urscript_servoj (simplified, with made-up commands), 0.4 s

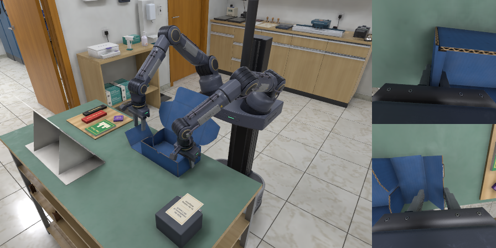R joints -5 50 -12 76 -19 54 10, 570 -248 79, 0 -7 -100, -2 -100 7, 46. L joints -6 72 6 54 -24 73 22, 575 94 18, -24 0 -97, 0 -100 0, 14. Torso joints 577. Base. Camera 1248 633 770, -65 -55 -53, -64 76 0
right: servoj([-0.0858, 0.8809, -0.2060, 1.3337, -0.3316, 0.9460, 0.1668])
right: rq_move(148)
left: servoj([-0.1010, 1.2528, 0.1117, 0.9486, -0.4239, 1.2766, 0.3855])
left: rq_move(222)
set_torso([0.577])
set_base([0.000, 0.000, 0.0000])

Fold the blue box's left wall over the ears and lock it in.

right: servoj([0.0653, 0.8115, -0.0957, 1.2915, -0.2103, 1.0216, -0.0107])
right: rq_move(152)
left: servoj([-0.1001, 1.2887, 0.1112, 0.9099, -0.4200, 1.3213, 0.3686])
set_torso([0.575])
set_base([0.000, 0.000, 0.0007])
